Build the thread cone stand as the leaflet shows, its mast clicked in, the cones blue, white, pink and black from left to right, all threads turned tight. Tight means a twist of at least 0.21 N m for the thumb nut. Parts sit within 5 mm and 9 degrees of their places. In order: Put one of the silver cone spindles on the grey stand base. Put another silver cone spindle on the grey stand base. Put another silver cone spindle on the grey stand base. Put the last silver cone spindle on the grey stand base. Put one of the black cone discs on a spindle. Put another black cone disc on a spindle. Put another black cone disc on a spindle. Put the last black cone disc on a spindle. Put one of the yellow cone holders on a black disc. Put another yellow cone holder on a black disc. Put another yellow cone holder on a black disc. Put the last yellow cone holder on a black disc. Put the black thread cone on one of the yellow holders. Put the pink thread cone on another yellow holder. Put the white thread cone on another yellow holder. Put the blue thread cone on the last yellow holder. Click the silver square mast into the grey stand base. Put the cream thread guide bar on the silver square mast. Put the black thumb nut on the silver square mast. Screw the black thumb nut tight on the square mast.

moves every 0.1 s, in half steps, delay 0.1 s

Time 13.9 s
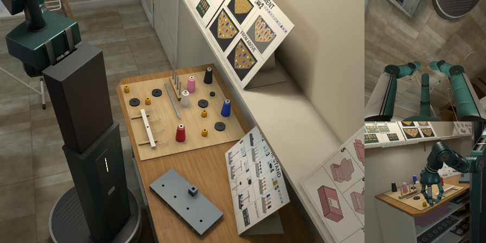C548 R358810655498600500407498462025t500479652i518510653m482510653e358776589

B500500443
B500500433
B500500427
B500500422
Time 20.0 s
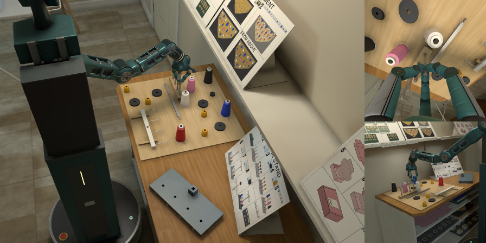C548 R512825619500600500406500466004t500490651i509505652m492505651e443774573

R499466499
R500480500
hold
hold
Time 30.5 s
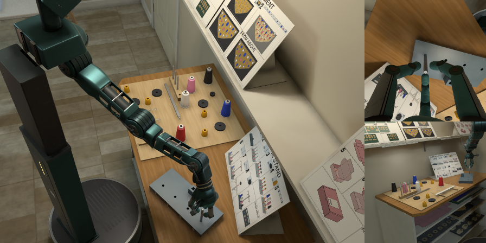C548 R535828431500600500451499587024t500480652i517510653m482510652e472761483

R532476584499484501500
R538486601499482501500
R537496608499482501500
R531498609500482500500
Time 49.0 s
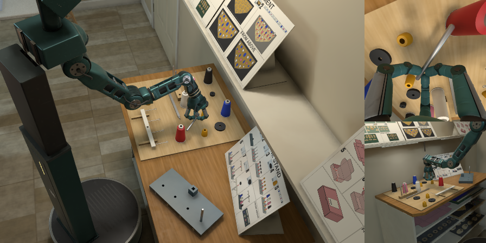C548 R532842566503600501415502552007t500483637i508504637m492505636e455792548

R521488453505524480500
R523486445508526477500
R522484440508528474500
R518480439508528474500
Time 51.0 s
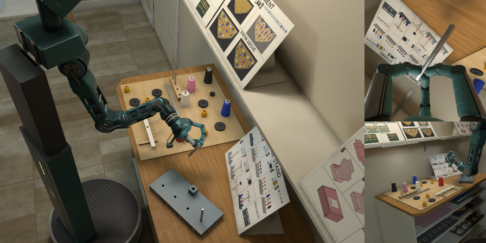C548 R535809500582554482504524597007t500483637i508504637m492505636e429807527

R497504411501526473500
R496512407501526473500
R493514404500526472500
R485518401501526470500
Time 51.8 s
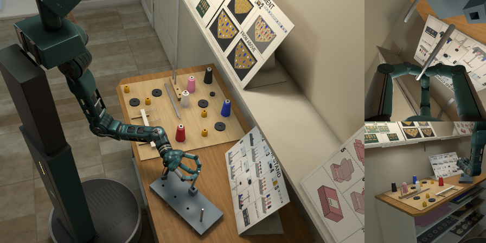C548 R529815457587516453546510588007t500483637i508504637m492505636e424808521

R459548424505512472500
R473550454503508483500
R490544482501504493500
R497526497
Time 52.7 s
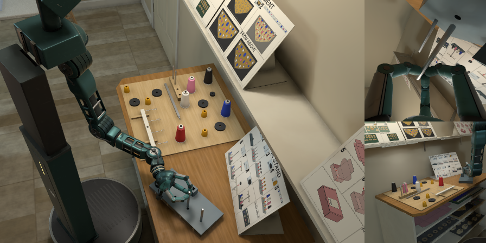C548 R523826446586505448552501586007t500483637i508504637m492505636e425808519

R501508499499500499500
R501510499
R501510499
R499510499
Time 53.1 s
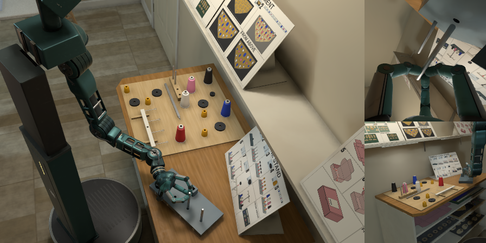C548 R523827446586505448552501586007t500483637i508504637m492505636e426807518

R497512500
R499512501
R501510501
R500510500
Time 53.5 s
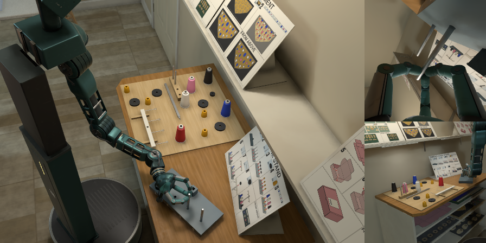C548 R523830446586505448552501586007t500483637i508504637m492505636e426807518

R500510500
R500512500
R500510500
R500510500
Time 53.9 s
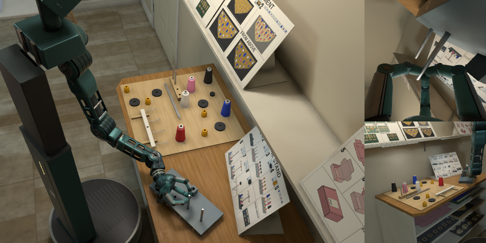C548 R523832446586505448552501586007t500483637i508504637m492505636e427807518

R500510500
R500510500
R500510500
hold
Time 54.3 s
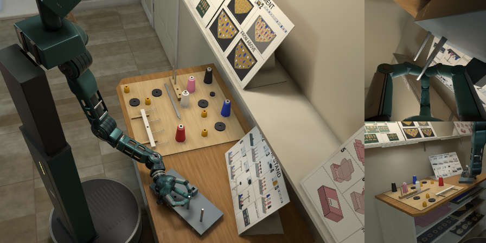C548 R523834446586505448552501586007t500483637i508504637m492505636e428807517

hold
hold
Rt500503499i498499498m502499499
Rt500501500i499500500m501500500
Rt500499500i501501500m499501500
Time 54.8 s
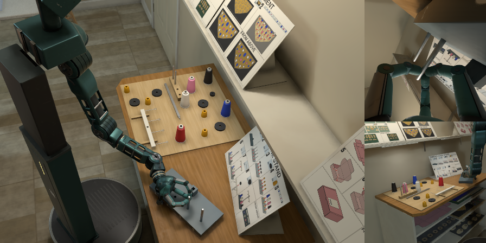C548 R523835446586505448552501586007t500483637i508504637m492505636e428807517

Rt500498500i502501500m498501500
Rt500497500i503501500m497502500
R500502500t500497500i503502500m497502500
Rt500493500i510506500m491505500
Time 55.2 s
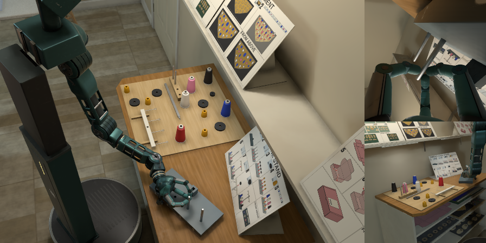C548 R523835446586505448552501586012t500480637i510506638m489506636e428807517

R500500500i510506499m491505500
Rt500498499
Rt500502499
hold
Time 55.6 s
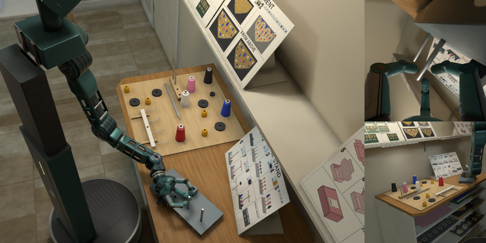C548 R523835446586505448552501586030t500475637i520511637m481511636e428807517

Rt500501500
R490500507
R473498516
R451492525
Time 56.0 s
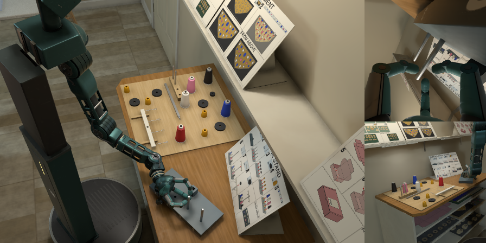C548 R522835447586505448552501586030t500477636i520512637m480511636e427807517

R431482531
R417468528501502501500t500495500i505503500m495503500
R411454519503504500500t500490501i509505501m491505501
R415442515
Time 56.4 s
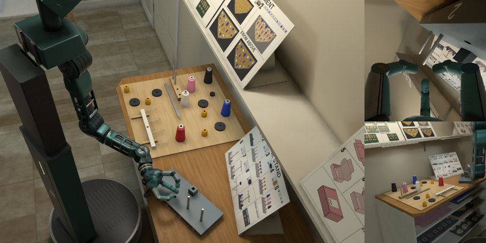C548 R507830452585506448552501585036t500474637i523513637m478513636e413809524

R424436518500502500500t500495501
R428432522
R431428525499500499500
R434426528
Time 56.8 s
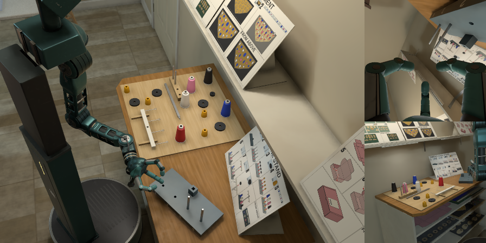C548 R491817457584507447553500585050t500466638i529517638m472516637e396808533

R440424530497498497500
R448432528497496497500
R461446520
R476466513
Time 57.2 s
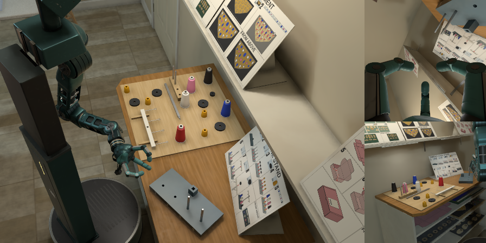C548 R479802462585506448552501586050t500466638i529517638m471516637e384805541

R490486504499500499500
hold
hold
R500498500
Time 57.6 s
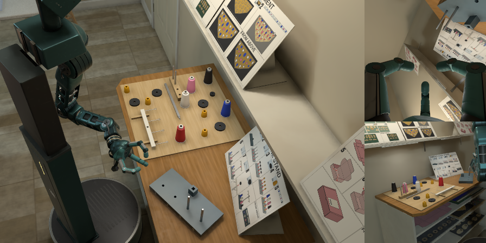C548 R477799464586505448552501586050t500466638i529517638m471516637e381803544

hold
hold
Rt500498502i502501502m498501502
Rt500488509i511506510m489507510
Rt500473515i527515516m473516516
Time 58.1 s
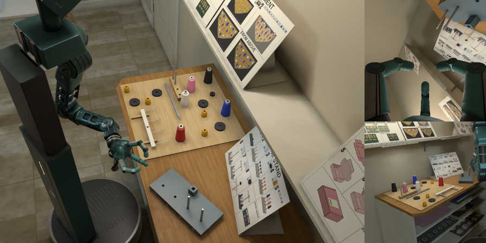C548 R477799464586505448552501586053t500465639i530518639m470517639e381803544

Rt500458512i537521512m463521512
Ri531518504m469518504
Rt500480499
Rt500491498
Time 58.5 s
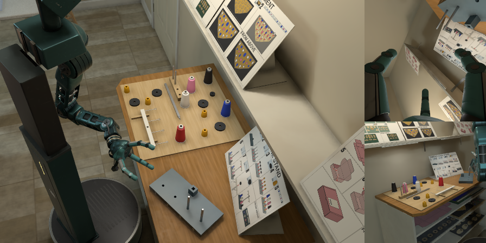C548 R477799464586505448552501586142t500422654i570540653m431540653e381803544

hold
Rt500497500
Rt500499500
R510504504500496503500t500511500i495497500m504498500
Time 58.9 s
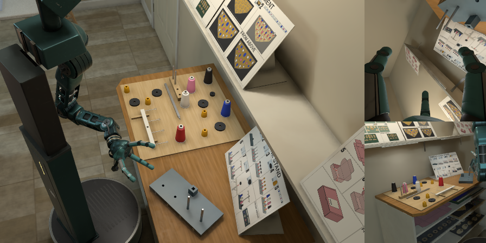C548 R477799464586505448552501586148t500415653i573542653m428542653e381803544

R528508511499492507500t500513500i490494500m509495500
R553512521497486514500t500511500i491495500m510494500
R575518532499480521500t500507499i491495499m509495499
R590522543497474525500t500505500i491495500m509495500
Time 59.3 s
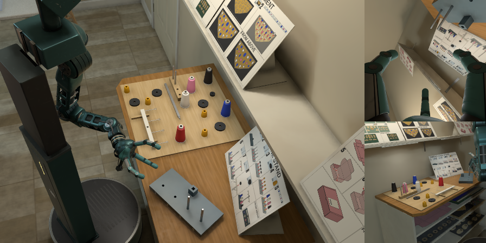C548 R484801467589510455545505589127t500429653i563536653m438536653e383804541

R593520551496472527500t500504500i491495500m509495500
R588518558495470526500t500505500i490494500m510494500
R586516564495468526500t500507500i491495500m510494500
R580512570493468524500t500508500i490494500m510494500
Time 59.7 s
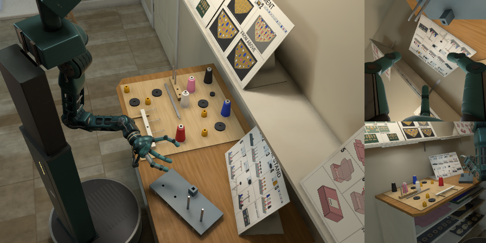C548 R506806480593528475522516596102t500437653i550529653m451528653e395808531

R574510575492468523500t500508500i490494500m510494500
R569508578490468521500t500508500i490494500m510494500
R565506580490468521500t500508500i490494500m510494500
R558502584489466520500t500508500i489494500m511494500
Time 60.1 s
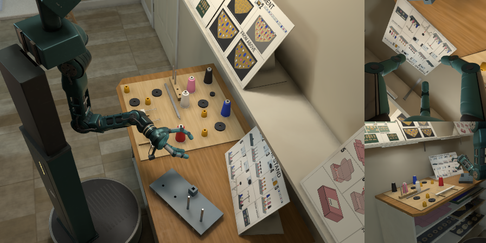C548 R519808494591540491500523597079t500446653i539523653m461522653e403809527

R552500587487466519500t500511500i489494500m511494500
R548498589486466517500t500512500i489494500m511494500
R545498591487466516500t500512500i489494500m511494500
R542504591487466516500t500512500i490494500m510494500
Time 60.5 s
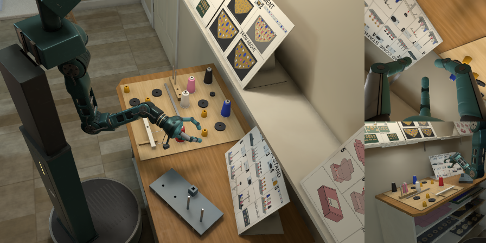C548 R530808513585552507474530592050t500460653i526515653m474515653e414809526

R539512594487468519500t500513500i494497500m505497500
R535520596486468520500t500513500i496498500m503498500
R534526597486470523500t500502499i496498498m504498498
R528528597485470521500t500503498i492496497m508496497
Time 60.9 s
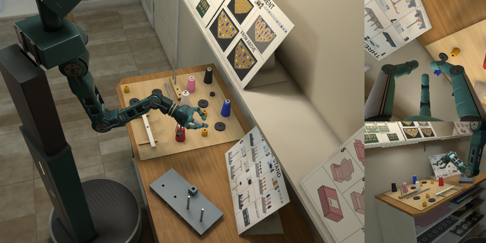C548 R537812533574564520449534579028t500476653i518511653m482511653e424808528

R522526600486470520500t500502500i499500500m501500500
R515524599486470520500t500505499i498499499m502499499
R510520599485468519500t500505499i496498498m504498498
R505516600485468519500t500500501i503502501m497502501
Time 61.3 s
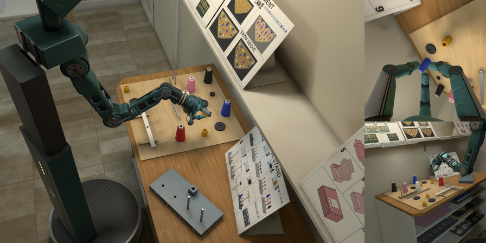C548 R541818554558577526429532563020t500478651i514508651m486508651e435805533

R500514600483468517500t500499501i502501501m498501501
R496510599485468516500t500500501i504503502m495503502
R490510596485468516500
R484506596485468516500m498501501
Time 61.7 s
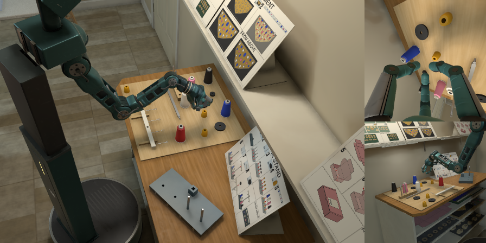C548 R540821578540587528412528538023t500479652i517510652m483510652e445799543

R480504595483468514500
R476500594483466512500
R471498592483466512500
R466496590483466512500
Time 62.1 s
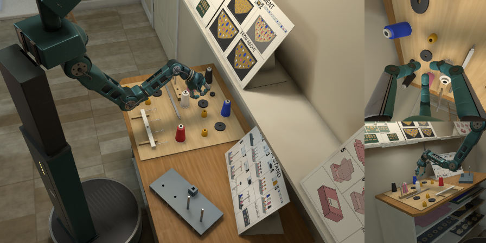C548 R536822595527593525404523515024t500480652i517510652m482510653e449795550

R463492587485466510500
R460490584485466510500
R457490584485466510500
R454488581485466510500
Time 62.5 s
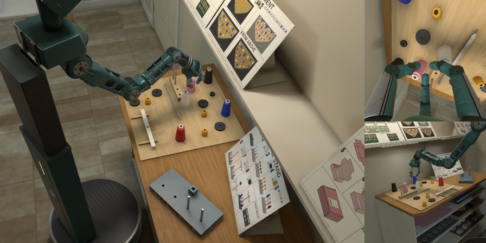C548 R526820615513598517402515486024t500480652i517510652m482510653e453787563

R449486578485464507500
R446482576485464507500
R443482573485464507500
R444482569486466506500
